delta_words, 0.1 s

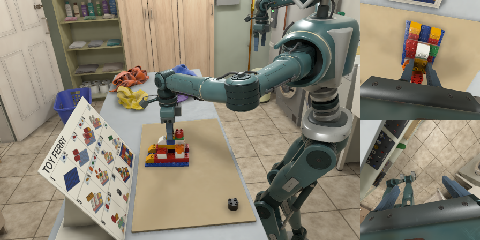R 404 395 1537, 0 100 0, 52 0 85, 110. L -64 534 903, 0 100 1, 4 -1 100, 31. Base. Camera 644, -3 47 88, 100 5 0

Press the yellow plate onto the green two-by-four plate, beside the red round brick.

R right 0 L right 1 down 1 near 1 ccw 1 open 14 B500500500
